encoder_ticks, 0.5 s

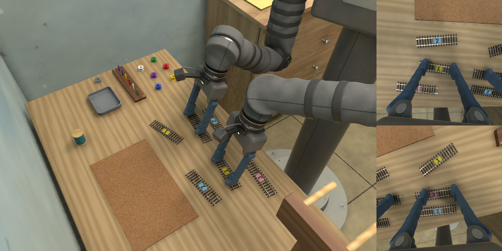R joints 1 -3 8 129 110 148 -43, 416 -311 21, 27 -16 -95, -51 -86 0, 65. L joints 83 -3 -111 83 -132 70 47, 509 -153 20, 27 -16 -95, -50 -87 0, 60. Camera 923 34 732, -52 -38 -77, -58 82 -1
2061,2014,2134,3514,3294,3727,1559,65,2993,2014,782,2993,544,2849,2579,60

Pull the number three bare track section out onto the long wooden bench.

2080,1992,2141,3523,3226,3777,1490,62,2980,1984,782,2954,537,2865,2613,63
